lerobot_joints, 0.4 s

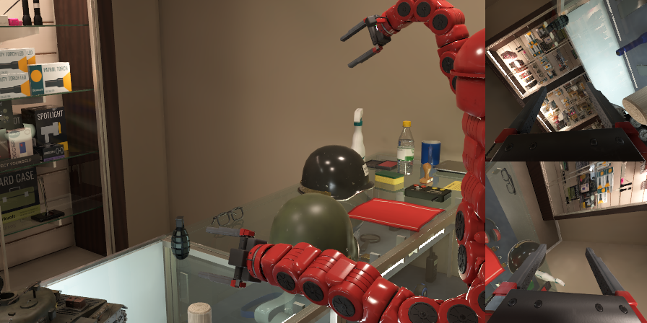R joints 69 34 -23 15 20 -33 105, 732 -423 1487, 86 -7 -51, 47 -28 84, 80. L joints 33 0 28 31 79 -9 49, 607 356 1120, 99 -7 -14, -10 41 -91, 80. Torso joints 803. Camera -171 1182 1577, 62 -75 -23, -77 -63 -2
{"right_j1.pos": 68.7, "right_j2.pos": 34.0, "right_j3.pos": -23.3, "right_j4.pos": 15.3, "right_j5.pos": 20.0, "right_j6.pos": -32.7, "right_j7.pos": 105.2, "right_grip.pos": 100, "left_j1.pos": 33.5, "left_j2.pos": 0.4, "left_j3.pos": 27.7, "left_j4.pos": 30.8, "left_j5.pos": 79.4, "left_j6.pos": -9.4, "left_j7.pos": 48.7, "left_grip.pos": 100, "t1.pos": 803.3}

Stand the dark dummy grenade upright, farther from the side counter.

{"right_j1.pos": 68.7, "right_j2.pos": 34.0, "right_j3.pos": -23.3, "right_j4.pos": 15.3, "right_j5.pos": 20.1, "right_j6.pos": -32.7, "right_j7.pos": 105.2, "right_grip.pos": 100, "left_j1.pos": 25.5, "left_j2.pos": 3.5, "left_j3.pos": 10.5, "left_j4.pos": 31.3, "left_j5.pos": 46.5, "left_j6.pos": -20.3, "left_j7.pos": 91.3, "left_grip.pos": 100, "t1.pos": 803.2}
